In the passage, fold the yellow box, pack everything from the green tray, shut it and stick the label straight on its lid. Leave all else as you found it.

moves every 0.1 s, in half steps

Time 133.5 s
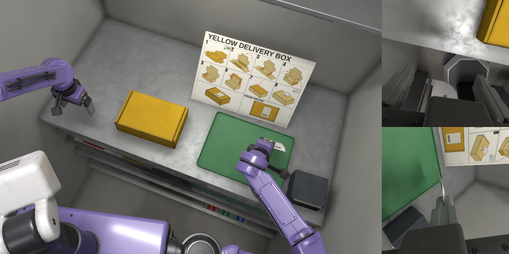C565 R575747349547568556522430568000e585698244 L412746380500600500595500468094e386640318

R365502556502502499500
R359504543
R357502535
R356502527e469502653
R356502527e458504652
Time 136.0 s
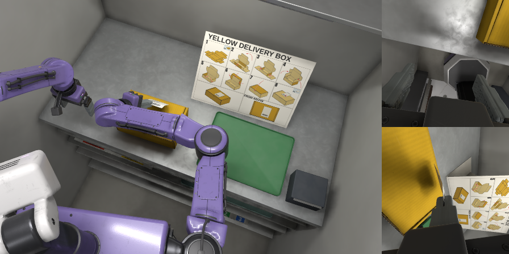C565 R472752390548568555523430567000e523702329 L412746380500600500595500468094e386640318

R501522497
R501530497
R499532494
R494540483e499522498
R491548471e495528498
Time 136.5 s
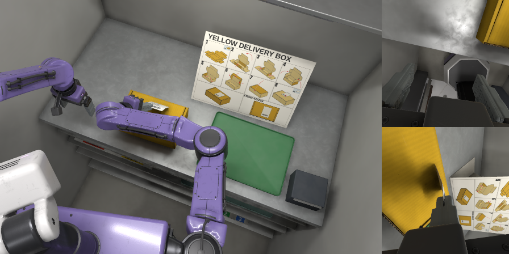C565 R472757389548568555523430567000e523704329 L412746380500600500595500468094e386640318

R489558466e490532498
R489562466e488532497
R491558471
R493552479
R496536486
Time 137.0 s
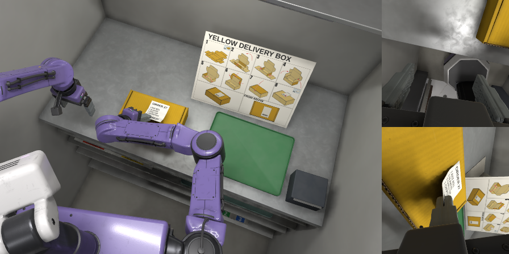C565 R470768384548568555523429567000e521710329 L412746380500600500595500468094e386640318

R498522492500500500518
R500510496
hold
hold
R499498498
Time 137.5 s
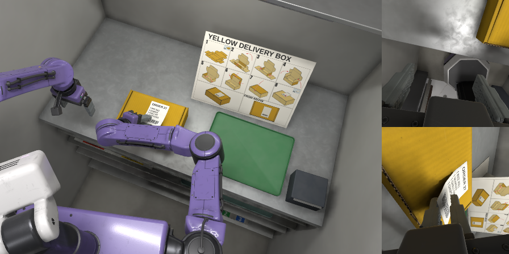C565 R470771382548568556523429567018e521711329 L412746380500600500595500468094e386640318

R491484489
R481470478e493488503
R482470480e493490503
R487480486
hold
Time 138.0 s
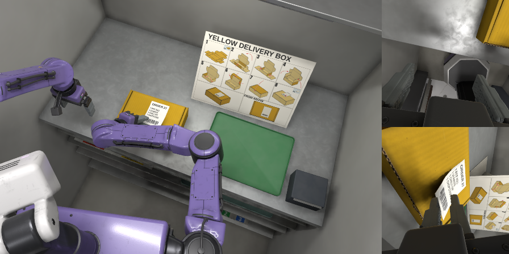C565 R467767380548568556523429567018e520710329 L412746380500600500595500468094e386640318

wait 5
R499500498
hold
hold
hold
R530520499500500500482
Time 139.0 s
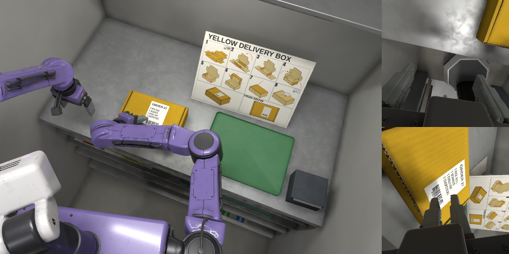C565 R467767379548568555523429567018e520709329 L412746380500600500595500468094e386640318

R557538500e547514492
R560550501e546522490
R540548501e524526491
R517534499e506520495
R504516498e499510498
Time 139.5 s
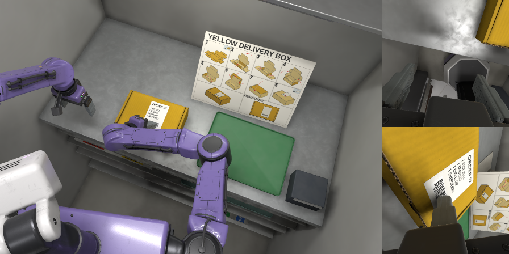C565 R475775380548568555523430567000e526713328 L412746380500600500595500468094e386640318

R499494498
R501480506500500500500
R514478540
R525484574e503494501
R524504571
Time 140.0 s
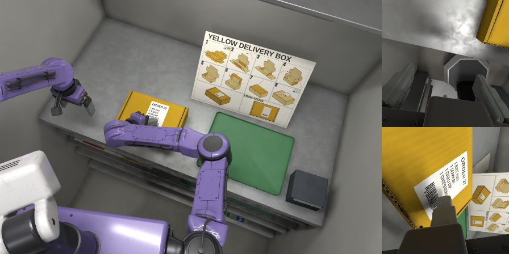C565 R477773384548568556523429567000e526711328 L412746380500600500595500468094e386640318

R515520546
R507522519
R503512505
R500492500
R503480507
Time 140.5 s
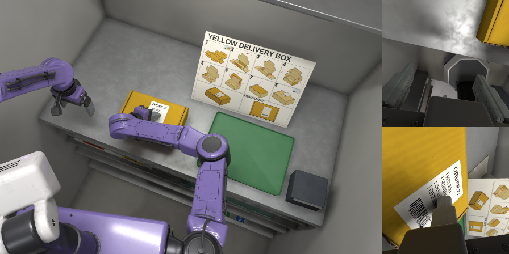C565 R478775390548568556523429567000e526712328 L412746380500600500595500468094e386640318

R514478540e501492502
R525486572e492498502
R523504569
R516520545
R507522519
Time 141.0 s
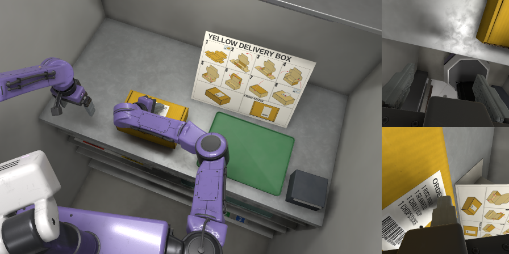C565 R482773400548568555523429567000e524712328 L412746380500600500595500468094e386640318

R503514505
R500494500
R500482500
R500480500
hold
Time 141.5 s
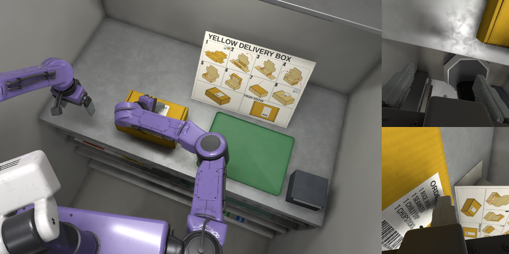C565 R482773400548568556523429567000e524711328 L412746380500600500595500468094e386640318

hold
hold
hold
hold
R497468488497510512500
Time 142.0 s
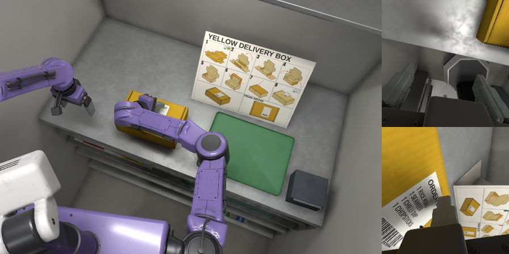C565 R482772400548568555523429567000e525711328 L412746380500600500595500468094e386640318

R495438476495518522500e526478499
R507418462493524532500
R522418452492526535540
R546430448493528536540
R565448446491530537540e595472472
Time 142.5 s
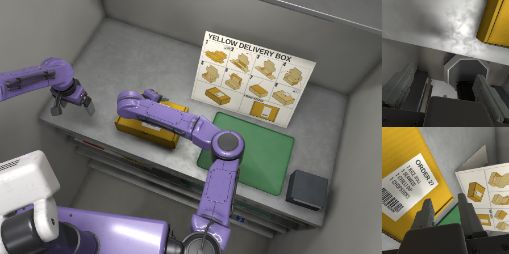C565 R485758392540580545547440564050e534705327 L412746380501600500595500468094e386640318

R581462445491530537521e608486457
R587470445491530537500e610492447
R591474445491530537500e608494439
R591478445489530538500
R591478445488530536500
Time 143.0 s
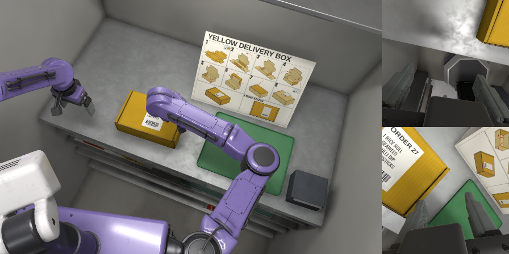C565 R502752382526591534573459555061e555702317 L412746380500600500595500468094e386640318

R589476446489530538500
R589476446491530537500e591492410
R587476449492528535500e578500411
R564482462494520525500e553502434
Re532498459
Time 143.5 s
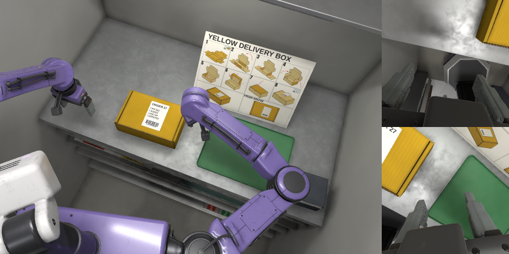C565 R518748372510596526588480543061e572701301 L412745380500600500595500468094e386640318

hold
hold
hold
hold
hold
